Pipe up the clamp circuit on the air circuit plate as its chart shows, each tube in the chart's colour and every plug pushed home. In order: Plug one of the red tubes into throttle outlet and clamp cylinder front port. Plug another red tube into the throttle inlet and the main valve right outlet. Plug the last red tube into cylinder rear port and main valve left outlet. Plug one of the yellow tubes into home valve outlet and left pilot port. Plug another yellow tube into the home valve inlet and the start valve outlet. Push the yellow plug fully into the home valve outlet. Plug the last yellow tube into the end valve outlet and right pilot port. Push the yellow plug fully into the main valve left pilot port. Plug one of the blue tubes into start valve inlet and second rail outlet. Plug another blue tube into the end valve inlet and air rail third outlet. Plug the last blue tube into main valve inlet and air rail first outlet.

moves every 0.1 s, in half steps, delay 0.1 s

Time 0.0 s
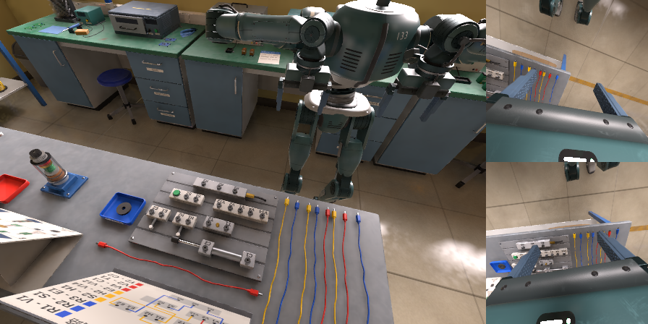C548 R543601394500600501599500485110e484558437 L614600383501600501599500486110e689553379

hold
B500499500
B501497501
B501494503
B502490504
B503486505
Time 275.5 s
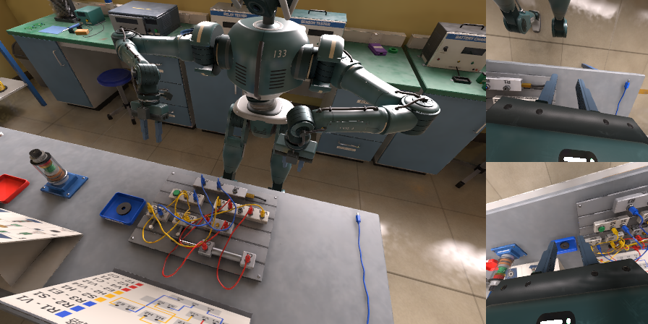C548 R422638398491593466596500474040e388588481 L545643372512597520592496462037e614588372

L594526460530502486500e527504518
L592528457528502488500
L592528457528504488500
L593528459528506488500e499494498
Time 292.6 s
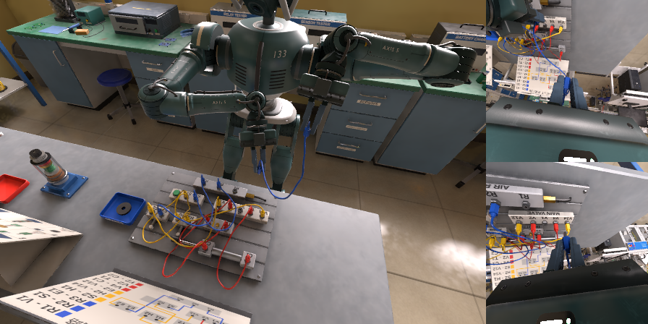C548 R512641367507577436599499510013e434598399 L540597360473580446590501456014e630565390

R405498518498520501500e433496540 L443574503504492499500
R405498518500520500500e430494547 L442572502498492501500
R405498518503520500500 L441572503494490502500
R405498518506520501500 L442574504490490502500
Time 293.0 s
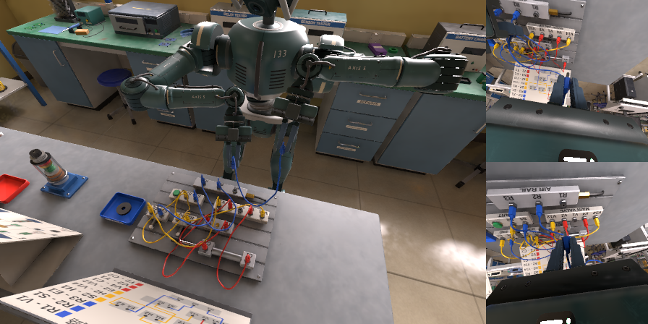C548 R491640371498576436600499495013e418597409 L527614361477581447593501462014e614564377

R406498520509518499500 L443574503488492504500
R411498519513518498500e440486567 L443572503490492502500
R417498517516518498500e451482562 L442572502492492503500
R438498512512512499500e466486549 L445574495497492502500
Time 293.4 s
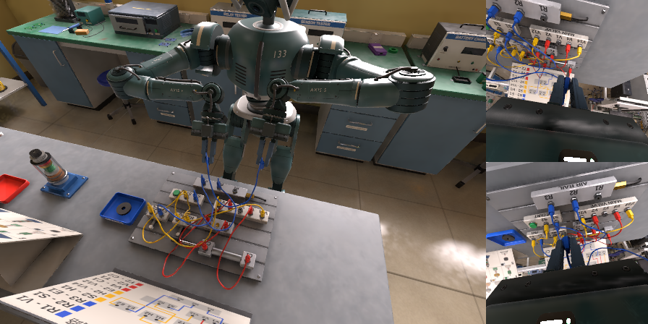C548 R471640375489581442598499481013e403595423 L514631362480576439595500469014e593570366

R461498508507508500500 L454574486500494500500
R481498504 L464570467500496500500
L474566450
L483558448
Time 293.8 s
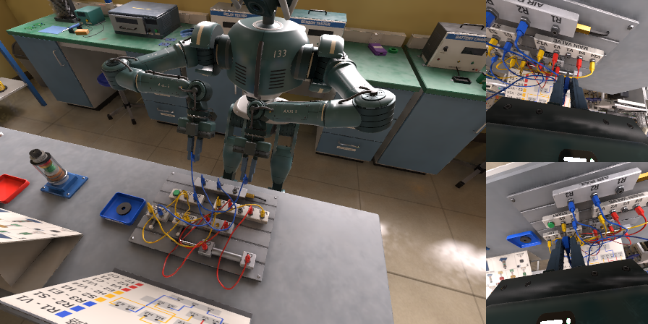C548 R461640377486584448597500474013e398593431 L503647358483575436596500474014e578580363

L488550455e494524499
L493536469
L498520480
L500508490
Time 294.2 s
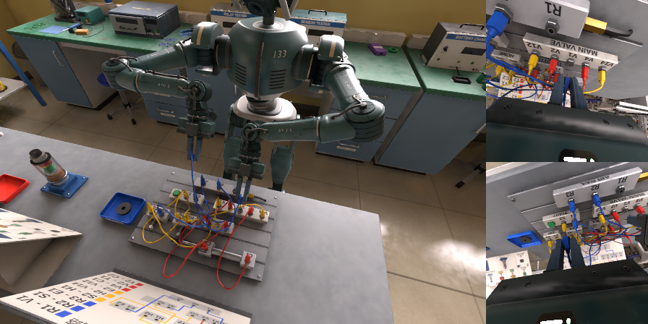C548 R461640377486584448597500474013e398593431 L500659349483575436596500474014e576587362

hold
hold
L500500500
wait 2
L500504500
L500510500498500501500
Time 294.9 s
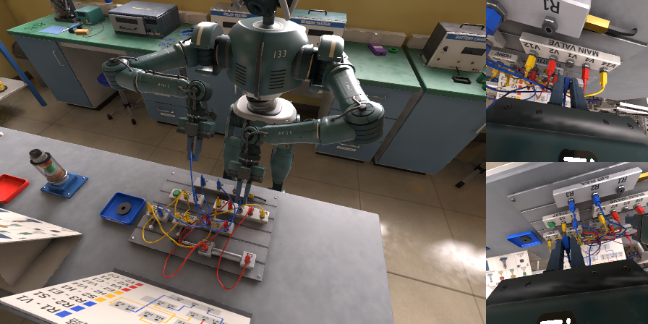C548 R461640377486584448597500474013e398593431 L500660348483575436596500473014e576587362

L500514500
L500516500497500500500
L500516500
L500514500
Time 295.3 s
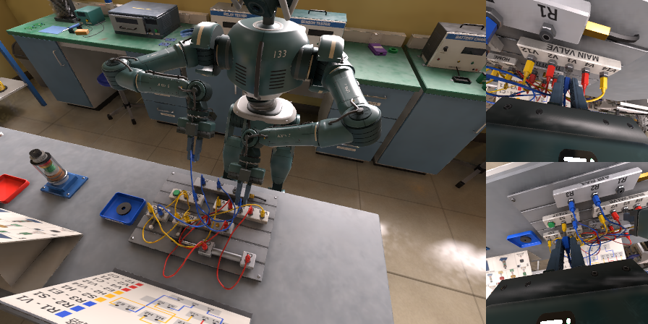C548 R461640377486584448597500474013e398593431 L500663348482574435596500473014e576590362

L499510498
L499508498
hold
L499506498
hold
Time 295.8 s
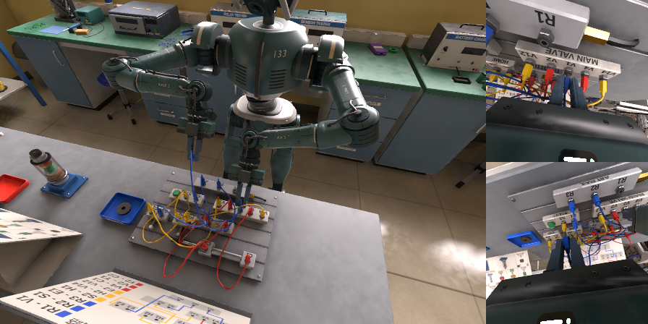C548 R461640377486584448597500474013e398593431 L500664348482574435596500473014e575591362

hold
L499508498
L499512498
L499518498
L500522500
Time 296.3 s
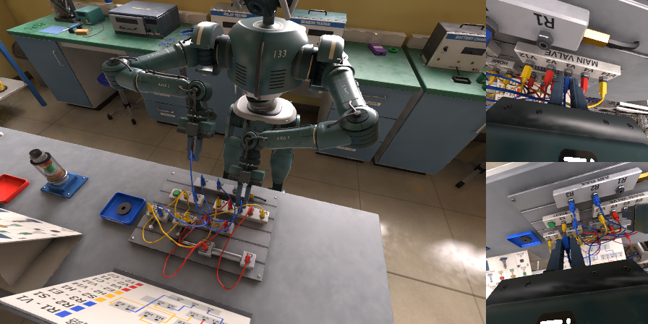C548 R461639377486584448597500474013e398593431 L500665348482574435596500474014e575592362

L500524500
L500524500e491506501
L500514500
L500508500
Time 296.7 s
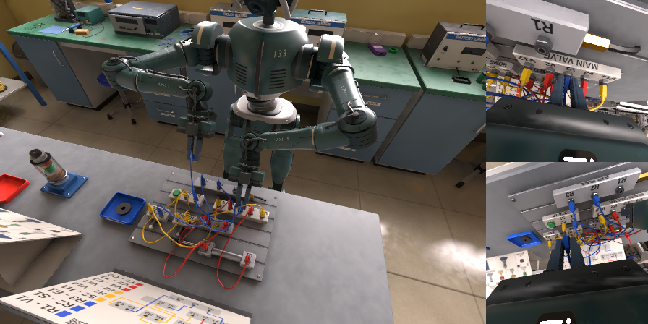C548 R461639377486584448597500474013e398593431 L500667348482573434596500474014e575593362

L499504498
L499498498
hold
hold
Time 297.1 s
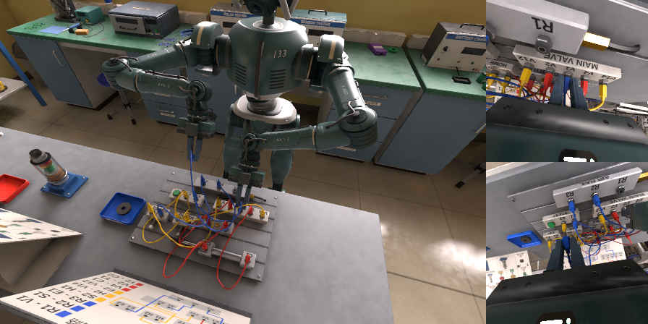C548 R461640377486584448597500474013e398593431 L500667348482574435596500473014e575592362

L499498498500500500510
hold
hold
hold
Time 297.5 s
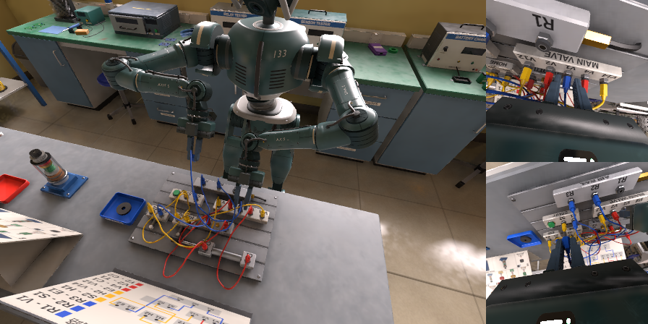C548 R461640377486584448597500474013e398593431 L500666348482574435596500473024e575592362

L501498504
L502490510
L507476520
L509462530504500499500
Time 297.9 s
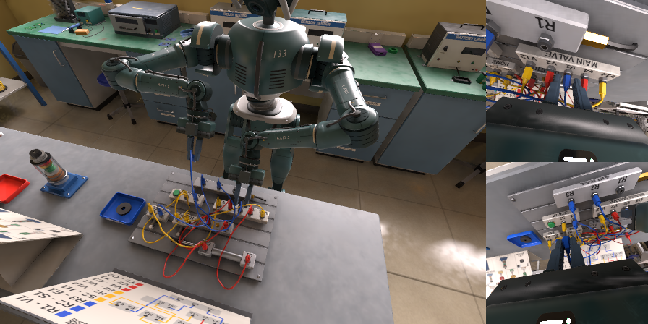C548 R461640377486584448597500474013e398593431 L501665349482574435596500473024e575591362

Re500502500 L511448536510500498500e512462499
L513440540518500495500e516450501
R509502499 L524440537521500495517
R524508495497500500500 L542448529521500495500
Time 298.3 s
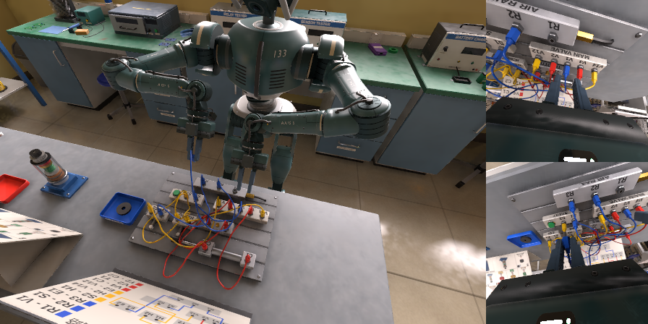C548 R461640377486584448597500474013e398593431 L503653357484581443596500473024e578584362

R545516490494500502500 L564460521518500495500
R568524486492500503500e555520429 L582470516514500495500
R587530485490500502500e576526417 L594478512510498498500
R596532484490500502500e587532419 L597480510512498496500
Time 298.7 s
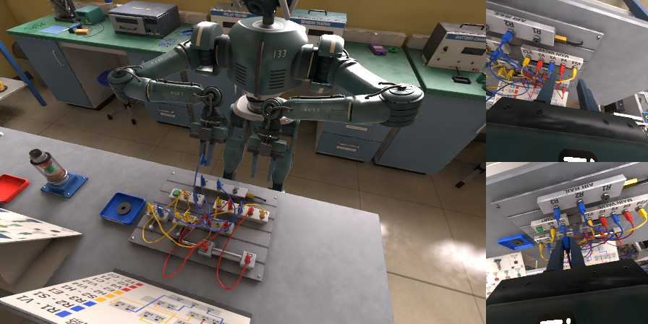C548 R473644375485582444596500474013e405596421 L519644362487587453596500473041e593577365

R594534480490500502500e592534430 L596480511517500496500
R584534480491500501500e587532446 L589482511520500493500
R565536478493500500500e566530466 L575484509518500495500
R535538473496500501500e537520483 L551490506515500497500
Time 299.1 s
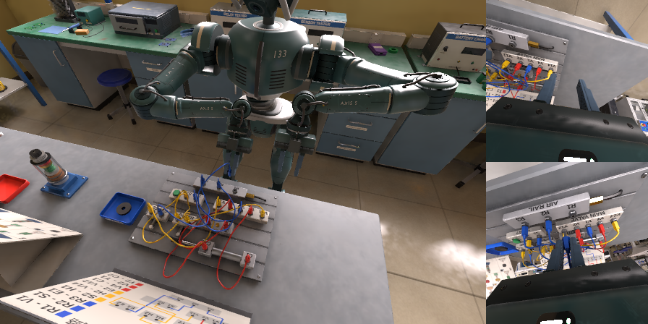C548 R492652370483577438596500473013e425604405 L539640364490593465597500474041e617575375

R512534475 L530494504509500496500
R501524480
R496514488
hold
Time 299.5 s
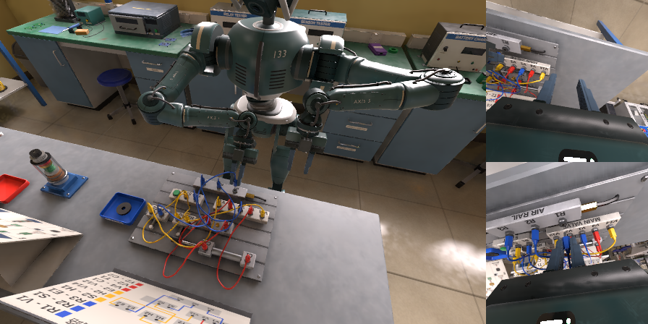C548 R495658365483576438596500473013e431607403 L545638365492595470596500474041e624575381

hold
hold
R500504500498500501500
R500510500
R500514500
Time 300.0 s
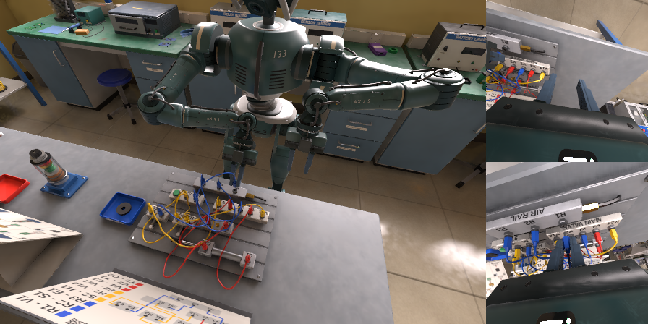C548 R495659365482576437596500473013e430608403 L545639365492595470596500474041e624575381

R498516501
R500514500
R499512498
R500510500
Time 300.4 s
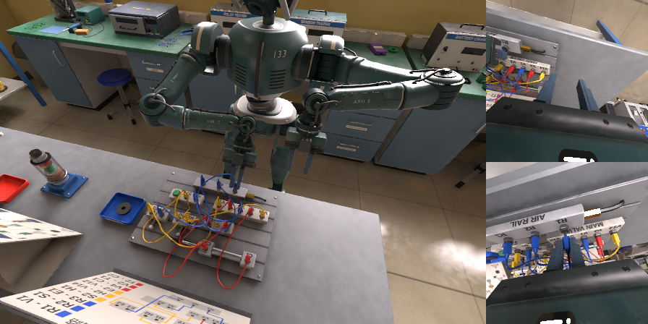C548 R495662365482576437596500473013e431610404 L545639365492595470597500474041e624575381

R500508500
hold
hold
R499508498
R500512500
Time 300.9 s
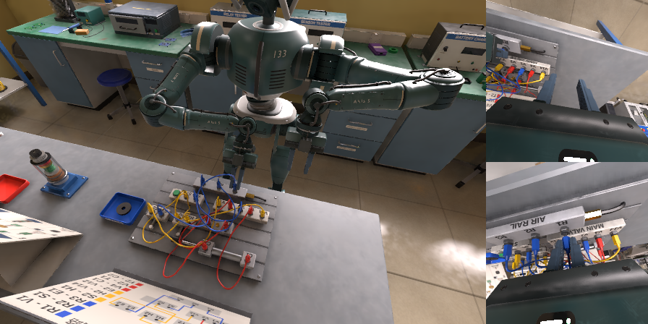C548 R495663365482576437596500473013e431610404 L545638365492595470596500474041e624575381

R500518500
R500522500
R500524500
R500522500
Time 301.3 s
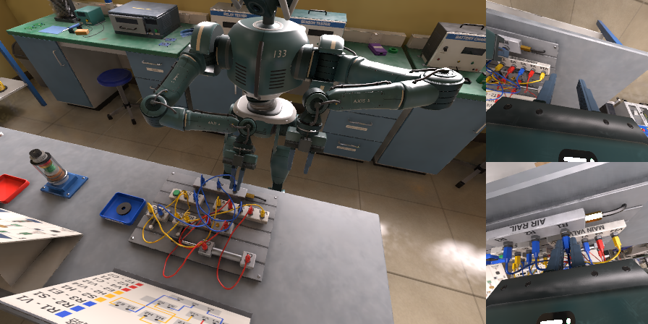C548 R495665365482575436596500473013e431611404 L545638365492595470596500474041e624575381

R500514500
R500508500
R499502498
R500498497
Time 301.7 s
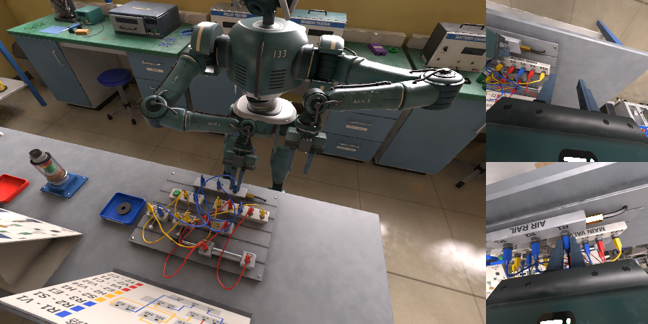C548 R495665365482575437596500473013e431612404 L545639365492595470597500474041e624575381

hold
hold
R499498498499500498510
Re499492498
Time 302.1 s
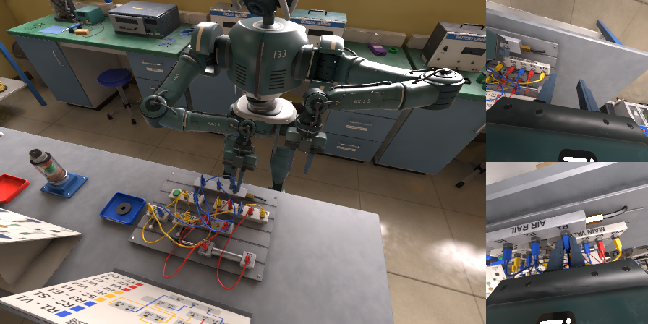C548 R495665365482576437596500473014e431612404 L545638365492595470597500474041e624575381

R500498500
hold
R501500502
R502494506 L502496506504500499500
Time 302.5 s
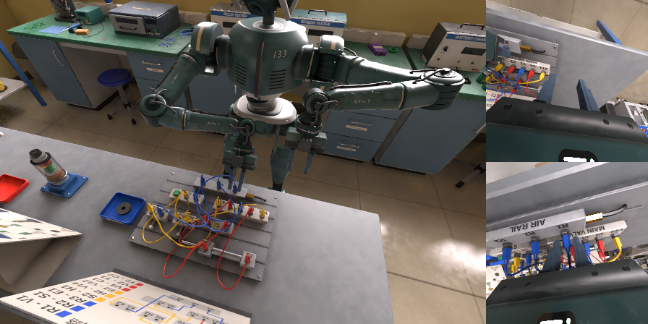C548 R495665365483576437596500473023e431611404 L545638365492595470597500474041e624575381

R505484514 L505492514509500499500
R507470524503500500500 L508486521510500498500
R508458536506500498500 L508482526512500496500
R510446545512500496500 L506484523512500496500
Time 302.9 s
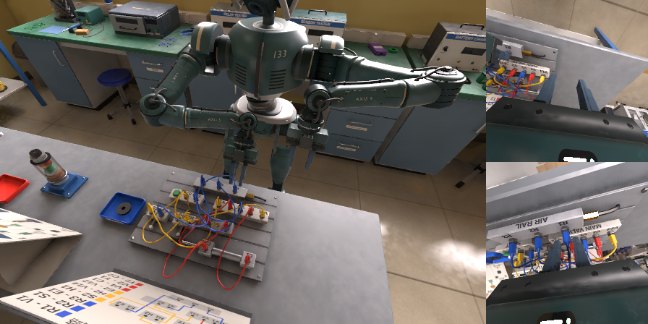C548 R496660369483577438596500474023e431610403 L546636368493597476597500474041e625575382

R506440547517500496517e500472493 L504490517510500498500
R490446544518500497500e482452495 L501494509
R466458541518500497500e463430507
R442470536517500496500e436432528
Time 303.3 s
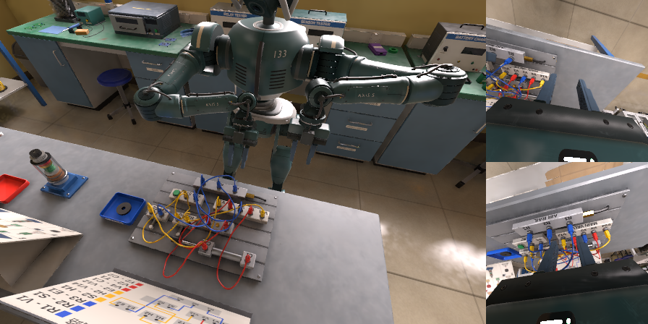C548 R495648379486584448597500474039e429603403 L547634371495598482597500474041e625573382

R424480531517500496500e416456552
R415484528520500493500
R412486528524502493500
R412486528525502494500
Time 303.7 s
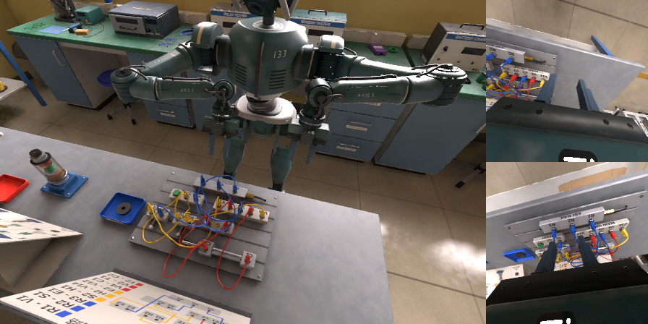C548 R478643386490591460597499474040e412593413 L547634371495598482597500474041e625573382

R412484528525500494500
R413484529521500495500
R415484528515500497500
R414484527510500498500
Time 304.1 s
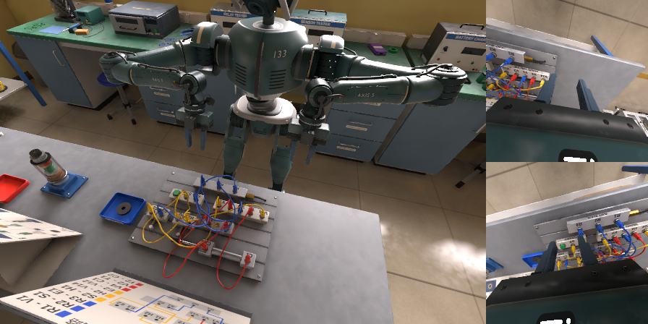C548 R459639393494597476597499474040e396590435 L547634371495598482597500474041e625573382

R412486528507500500500
R412486528
R415484528
R418484526497500502500
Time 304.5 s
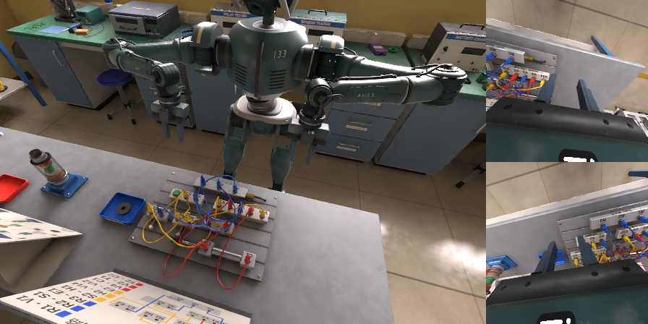C548 R439636399495598480597500474040e388589458 L547634371495598482597500474041e625573382

R424486524494500502500
R443490520494502502500
R465494513495502503500
R483498504497500502500
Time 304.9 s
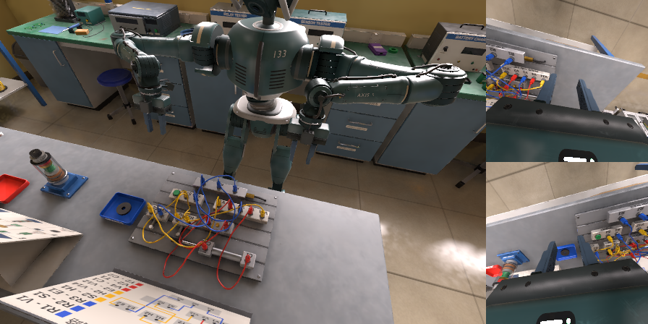C548 R425633404494597476596500474040e388588479 L547634371495598482597500474041e625573382

hold
hold
R500500500
hold
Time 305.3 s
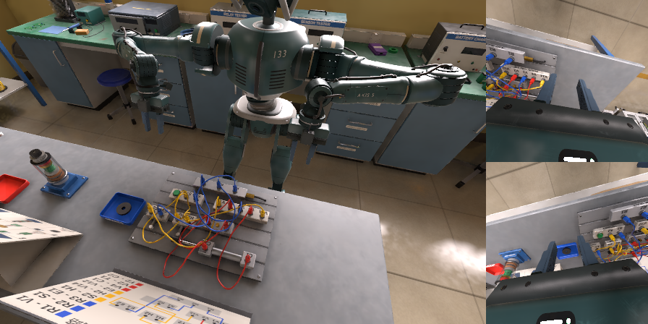C548 R424633405493597475596500474040e388587482 L547634371495598482597500474041e625573382

hold
hold
hold
hold
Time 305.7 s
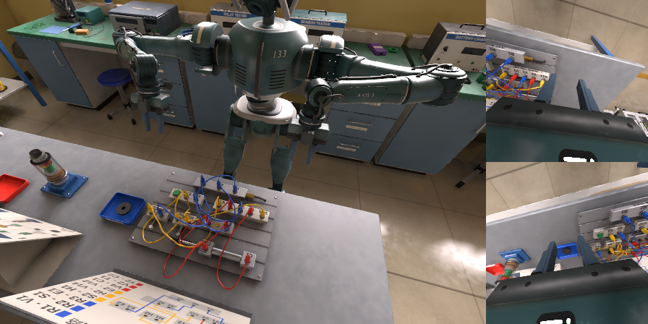C548 R424633405493597475596500474040e388587481 L547634371495598482597500474041e625573382

hold
hold
hold
hold
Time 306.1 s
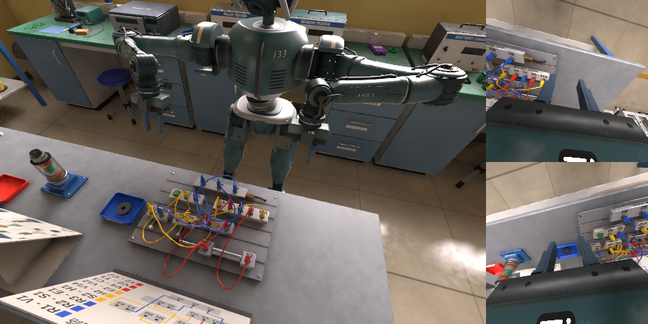C548 R424633405493597475596500474040e388587481 L547634371495598482597500474041e625573382

done
